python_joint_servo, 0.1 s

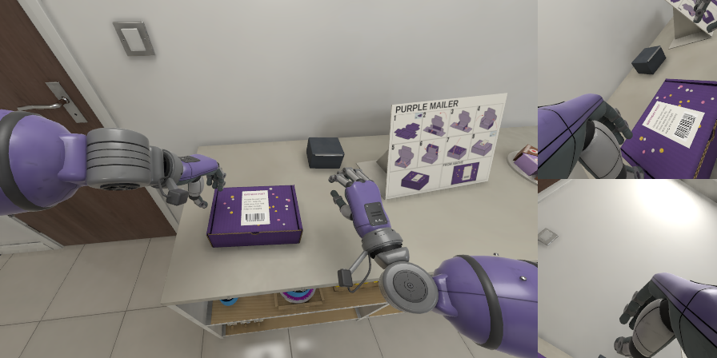R joints 69 66 -92 134 -62 -68 114, 469 -155 182, 85 18 -49, 49 7 87, 19, tips 15 30 124, 21 63 126, 4 64 125, -13 65 121. L joints 127 60 -114 131 49 -51 61, 461 137 165, 6 0 -100, -90 44 -6, 40, tips 15 -19 124, 21 -74 125, 4 -75 125, -13 -75 122. Torso joints 438. Base. Head 0 46. Camera 164 0 522, 70 0 -72, 0 -100 0
right.servo_j([1.206, 1.160, -1.614, 2.337, -1.073, -1.194, 1.988])
right.gripper.move(0.019)
right.move_thumb(0.015, 0.030, 0.124)
right.move_index(0.021, 0.063, 0.126)
right.move_middle(0.004, 0.064, 0.125)
right.move_ring(-0.013, 0.065, 0.121)
left.servo_j([2.224, 1.044, -1.998, 2.284, 0.855, -0.895, 1.064])
left.gripper.move(0.040)
left.move_thumb(0.015, -0.019, 0.124)
left.move_index(0.021, -0.074, 0.125)
left.move_middle(0.004, -0.075, 0.125)
left.move_ring(-0.013, -0.075, 0.122)
torso.move(0.438)
base.move(0.000, 0.000, 0.000)
head.move(-0.001, 0.800)

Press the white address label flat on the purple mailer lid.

right.servo_j([1.208, 1.161, -1.612, 2.341, -1.070, -1.195, 1.984])
left.servo_j([2.349, 1.192, -2.059, 2.278, 1.047, -0.879, 0.884])
torso.move(0.437)
head.move(-0.002, 0.799)
